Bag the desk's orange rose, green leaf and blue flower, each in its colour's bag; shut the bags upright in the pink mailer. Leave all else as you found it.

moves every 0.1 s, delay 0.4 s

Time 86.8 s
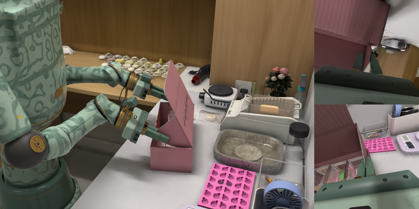C528 R510637464591538486484504401001e427607408 L509635531592539494505502600037e390617556

L503483514508516506500
L503484513509516506500
L504484511508516505500
L505483509508516505500
L505482506508516506500
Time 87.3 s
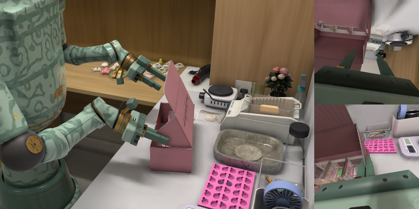C528 R510637463592538493493499400001e428604402 L506624538583549476533492594064e399609588

L506482503508516506500
L508482501508516506500
L510482498508516506500
L511481496507516506500
L511480493507516505500
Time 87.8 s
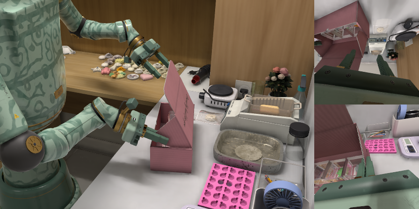C528 R510637463592538493492499400001e428604402 L508615543568562462560483578064e417589612

L512480491508516505500
L512480490508516506500
L512480490508516506500
L512480491507516505500
L512480490507516505500
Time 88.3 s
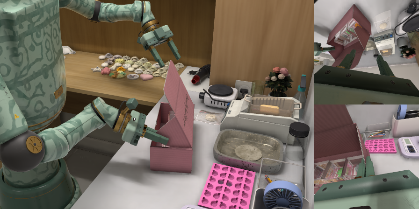C528 R510637463592538493492499400001e428604402 L514605542548575454582480554064e435576616

L512482486508516505500
L512486480508516505500
L511495469507514505500
L509504458507512504500
L507511452506510503500
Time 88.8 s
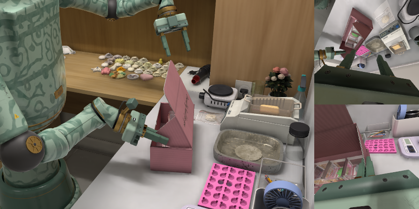C528 R510637463592538493492499400001e428604402 L521595537526585455596484525064e455571606

L504515451504508502500
L500516453503507502500e515508458
L494516456503505501500
L482517467502503501500
L472518479
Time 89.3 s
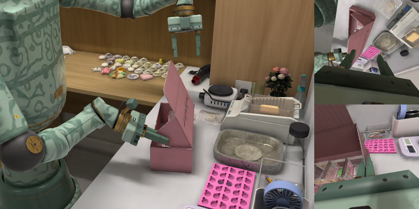C528 R510637463592538493492499400001e428604402 L526594519507592462600492498064e473567586

L472526492
L478535498
L492541500
L505542499499500499500
L515536498499500497500
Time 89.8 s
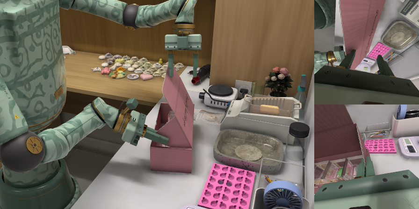C528 R510637463592538493492499400001e428604402 L520603499501594466599495489063e477572572

L518527498499499496500
L512515499
L505506500
hold
L501500500500500499500
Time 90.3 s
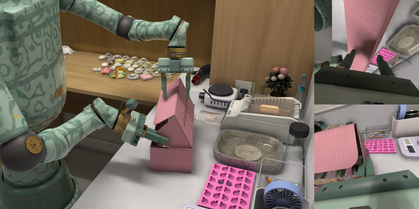C528 R510637462592538493492499400001e428604402 L517622498502594465599494488064e471583571

R500502500499500501500 L500500500500500499473
R500504500499500498500 L499502500500500497500
R500505500499500496500 L498502500499500494500
hold
hold
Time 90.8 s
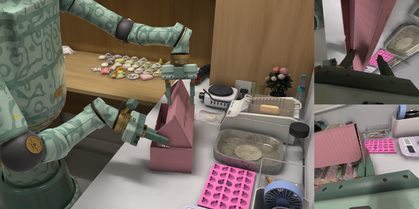C528 R510637462592538492492499400001e428604402 L520626498504594465599492489064e470585570

R499502500 L501500500
hold
hold
hold
R499502500500499501513
hold
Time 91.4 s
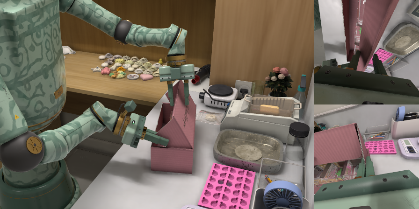C528 R510638462594534491491499400001e427605403 L520627498509593464598486489037e468586571

hold
hold
R491495502 L499501500500500498500
R475486505499498502500e491501492 L497502501500500495500
R467481503499495505500e489497483 L494505501499500491500
R469480498499491510500e492490474 L491509501498500486500e479518513
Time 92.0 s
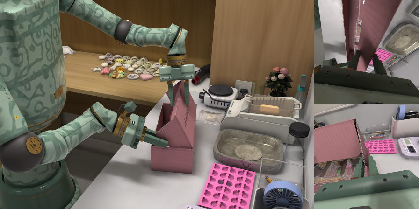C528 R510639462594534492492499400014e427605403 L520627498509593464598486489038e468586571

R478482491499489512500 L491509501498500484500
R490486484499490511500 L492508500498500487500
R497489480499492510500 L494507500499500490500
R498489479499493509500 L495507500499500491500
R499489479499492509500 L495508500499500491500
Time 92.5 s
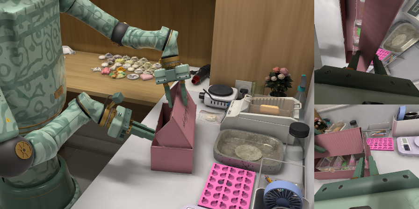C528 R498632463591542499500497400014e423603396 L518629498522590463596473490038e463590575

R502490480500492508500 L495508500498500491500
R504491480500493508500e503469476 L496508500498500491500
R504492480499493509500 L496508500499500491500
R503493481499493508500 L496510500499500489500
R503494483500494507500 L496513500498500485500
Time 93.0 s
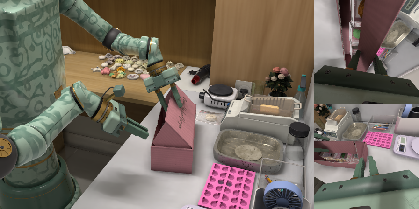C528 R495625453581558512517497402014e423590379 L515632499541583462588453490038e455597580

R502495488500495506500 L496511500498500486500
L497506500
R501499499
L499501500
hold
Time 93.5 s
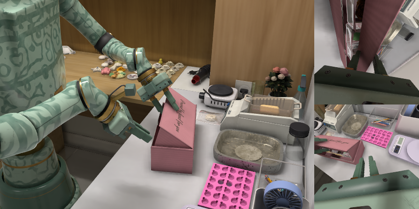C528 R496621443569569522530500405014e423575368 L513636499558571459575434492038e445602583

R499500500500500500540 L498500500501500504524
L495499501502500512500
R500500500 L494497501502500517500
L495496500502501519500
L496497500502501519500
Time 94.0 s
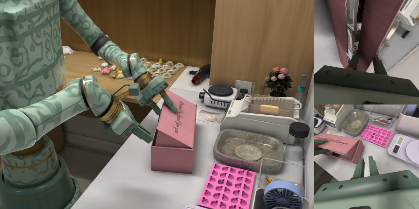C528 R497620442567571523532500405014e423573367 L513638499562567459571430492038e442603584

L496498500502500519500
L495500501503500519500
L495502501503500519500
L495505501502500519500
L495508501502500518500
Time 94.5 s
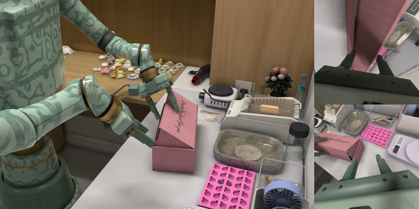C528 R497620442567571523533500405054e423573367 L510636499540583461588453490062e451599582

L496509500502501516500
L497510500502501514500
L498510500502500511500
L499509500501500508500
L500506500
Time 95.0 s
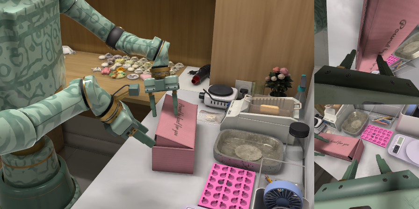C528 R497620442567571523532500405054e423573367 L508638500509593464599487490062e460594576

L500503500500500501500
hold
hold
hold
L500502500
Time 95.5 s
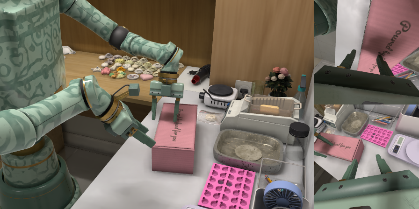C528 R497620442567571523533500405054e423573367 L507643500492594466599505489062e463592572

L500503500
hold
hold
L498484502
L497467506
L498465518
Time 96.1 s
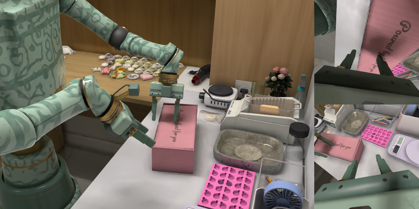C528 R497620442567571523533500405054e423573367 L507643500492594466599505489062e463592571

L500472531
L502477539500500501500e495488530
L502481542
L502482543
L503483541
